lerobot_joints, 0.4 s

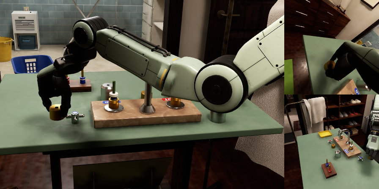R joints -25 35 69 -3 -68 2, 735 283 876, -1 -1 -100, 93 38 -1, 21, tips 19 27 148, 20 80 150, 8 54 76, -14 51 67. Torso joints 645. Base. Camera -83 557 1278, 76 -53 -39, -55 -83 4
{"j1.pos": -24.8, "j2.pos": 35.3, "j3.pos": 68.8, "j4.pos": -3.2, "j5.pos": -68.4, "j6.pos": 2.3, "grip.pos": 18, "thumb_x.pos": 19.4, "thumb_y.pos": 27.2, "thumb_z.pos": 148.3, "index_x.pos": 20.2, "index_y.pos": 80.1, "index_z.pos": 149.7, "middle_x.pos": 8.2, "middle_y.pos": 53.7, "middle_z.pos": 76.1, "ring_x.pos": -14.2, "ring_y.pos": 51.3, "ring_z.pos": 67.3, "t1.pos": 644.6, "forward.pos": 0.0, "left.pos": 0.0, "turn_left.pos": 0.0}

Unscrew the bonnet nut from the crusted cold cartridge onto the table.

{"j1.pos": -24.9, "j2.pos": 34.4, "j3.pos": 62.5, "j4.pos": -3.4, "j5.pos": -60.9, "j6.pos": 3.0, "grip.pos": 5, "thumb_x.pos": 23.4, "thumb_y.pos": 51.2, "thumb_z.pos": 142.3, "index_x.pos": 24.2, "index_y.pos": 56.1, "index_z.pos": 142.7, "middle_x.pos": 8.2, "middle_y.pos": 53.8, "middle_z.pos": 76.0, "ring_x.pos": -14.3, "ring_y.pos": 51.3, "ring_z.pos": 67.2, "t1.pos": 644.7, "forward.pos": 0.0, "left.pos": 0.0, "turn_left.pos": 0.0}
